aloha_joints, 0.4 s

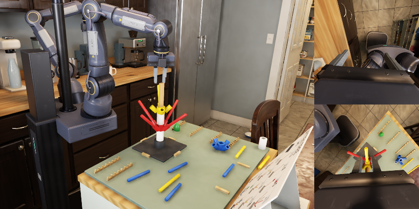R joints 81 -17 19 100 5 83 61, 213 -458 308, 9 14 -99, 84 -55 0, 26. L joints -33 -18 -7 99 -21 107 22, 250 251 407, 0 0 -100, 0 -100 0, 110. Torso joints 586. Base. Camera -527 -1265 580, 63 70 -33, 75 -66 2
[-0.579, -0.310, -0.114, 1.730, -0.362, 1.867, 0.392, 1.00, 1.413, -0.291, 0.340, 1.748, 0.081, 1.443, 1.057, 0.23, 0.586, 0.000, 0.000, 0.000]

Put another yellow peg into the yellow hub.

[-0.579, -0.310, -0.114, 1.730, -0.362, 1.867, 0.392, 1.00, 1.381, -0.251, 0.267, 1.584, -0.031, 1.541, 0.763, 0.23, 0.586, 0.000, 0.000, 0.000]
